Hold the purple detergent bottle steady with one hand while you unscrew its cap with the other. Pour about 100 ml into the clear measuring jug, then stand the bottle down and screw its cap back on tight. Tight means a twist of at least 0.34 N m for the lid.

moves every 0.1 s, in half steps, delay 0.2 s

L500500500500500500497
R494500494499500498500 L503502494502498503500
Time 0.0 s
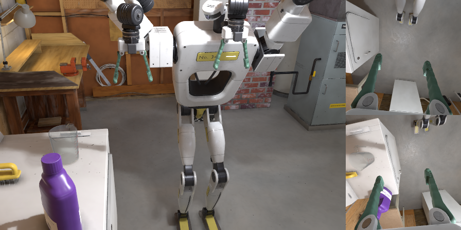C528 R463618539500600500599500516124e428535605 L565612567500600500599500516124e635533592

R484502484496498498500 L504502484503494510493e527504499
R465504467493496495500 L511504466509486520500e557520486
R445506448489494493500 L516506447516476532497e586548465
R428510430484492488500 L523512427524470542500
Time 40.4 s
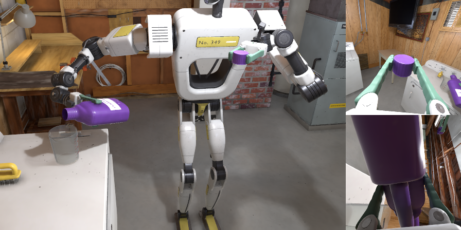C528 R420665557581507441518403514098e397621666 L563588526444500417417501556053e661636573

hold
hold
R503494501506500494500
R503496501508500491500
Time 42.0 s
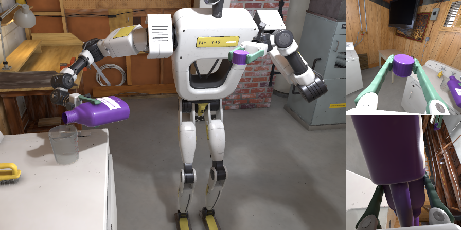C528 R420666557581504442511401508098e397623665 L563588526444500417417501556053e661636573

R503488501509500492500
hold
hold
hold
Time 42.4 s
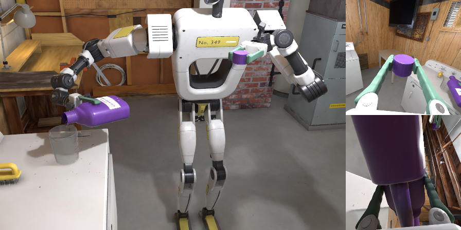C528 R420665557581503442509401506098e397623665 L563588525444500417417501556053e661636573

R501490502506500494500
R501488502507500492500
hold
R503494501505500497500
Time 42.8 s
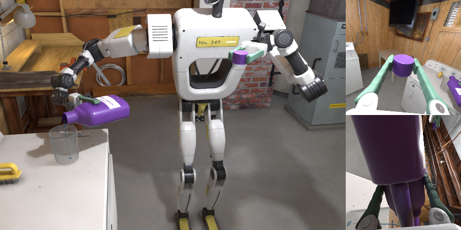C528 R420665557581503442507400505098e397623665 L563588525444500417417501556053e661636573

hold
hold
hold
R501492502
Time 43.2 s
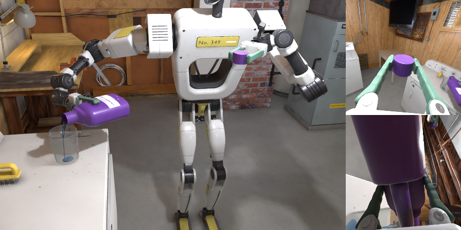C528 R420665557581502442505400504098e397624665 L563588525444500417417501556053e661636573

hold
hold
hold
hold
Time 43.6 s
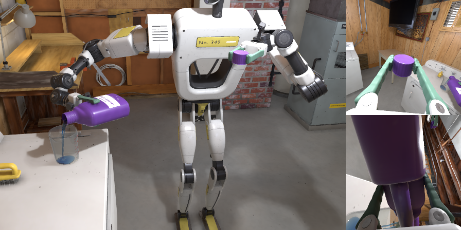C528 R420664557581502442505400504098e397624665 L563588525444500417417501556053e661636573

hold
hold
hold
hold
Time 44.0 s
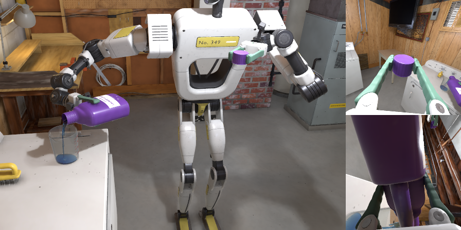C528 R420664557581502442505400504098e397624665 L563588525444500417417501556053e661636573

hold
hold
hold
hold
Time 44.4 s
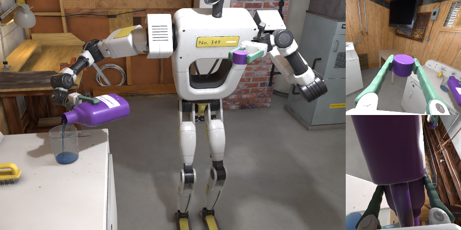C528 R420664557581502442505400504098e397624665 L563588525444500417417501556053e661636573

hold
hold
hold
hold
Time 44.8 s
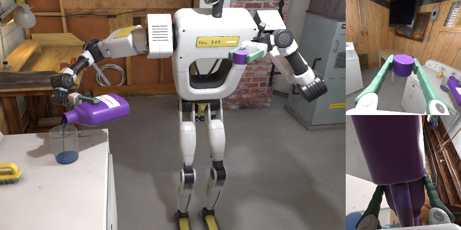C528 R420664557581502442505400504098e397624665 L563588525444500417417501556053e661636573

hold
hold
R503500501496500509500
R503504501488500519500
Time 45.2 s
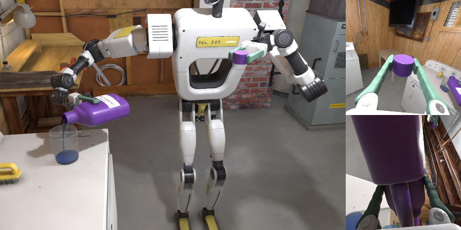C528 R420664557581502442505400504098e397624665 L563588525444500417417501556053e661636573

R504498502486500520500
R501488502490500515500
R501486502497500506500
hold
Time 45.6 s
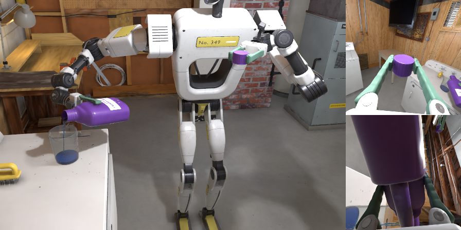C528 R420666557581506441517402514098e397622666 L563588525444500417417501556053e661636573

hold
hold
hold
hold
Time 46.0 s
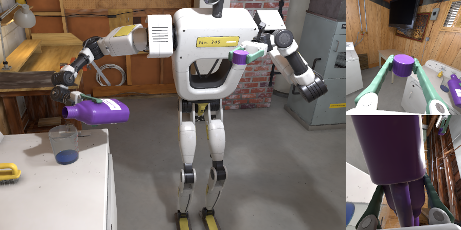C528 R420665557580507441522404517098e397621667 L563588526444500417417501556053e661636573

hold
hold
hold
hold
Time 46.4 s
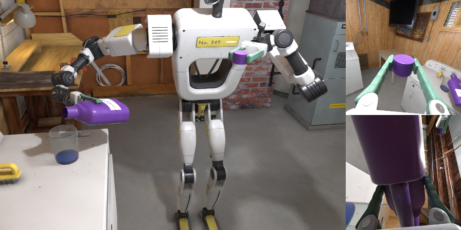C528 R420665557580507441521404517098e397621667 L563588525444500417417501556053e661636573

hold
hold
hold
hold
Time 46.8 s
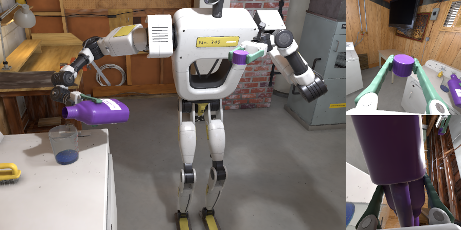C528 R420665557580507441521404517098e397621667 L563588525444500417417501556053e661636573

hold
hold
hold
hold
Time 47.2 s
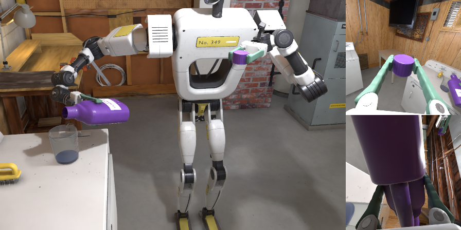C528 R420665557580507441521404517098e397621667 L563588525444500417417501556053e661636573

hold
hold
R500492500504500500500
R501488497504504502500
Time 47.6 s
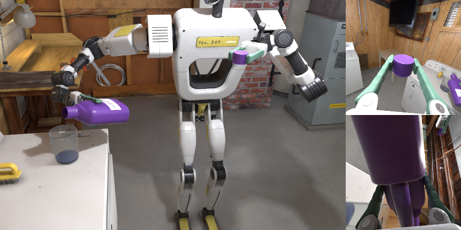C528 R420665557580507441521404517098e397621667 L563588526444500417417501556053e661636573

R500484491502508508500
R499480487502510512500
R497476479501512518500e509490525 Le499500498
R495474471501516522500e511490528 Le498500497
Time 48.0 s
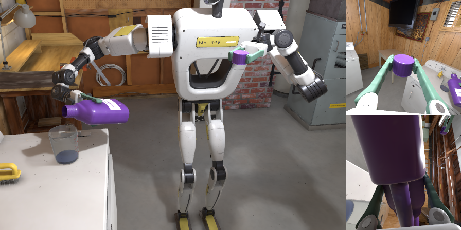C528 R420664555578511438526405517098e398621669 L563588525444500417417501556053e661636573

R490472462500520525500e513500527 Le498498497
R489470453498522529500e513518515
R488472447499522531500
R488476442501522530500
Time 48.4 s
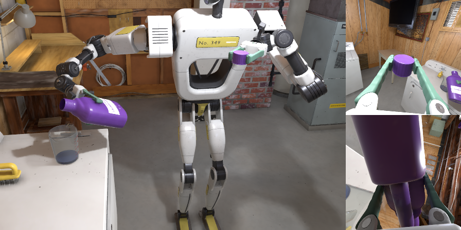C528 R418660549566523429547413515098e401620675 L563588525444500417417501556053e661636573

R487478436500522528500
R486478432498522529500
R485482430498524529500
R486486427496524530500
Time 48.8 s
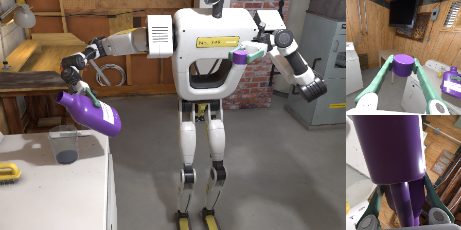C528 R416656536546535418570429508098e401622674 L563588526444500417417501556053e661636573

R486488427496522530500
R485490426495522528500
R485496426495524528500e478506437
R486498427496524530500e477502431
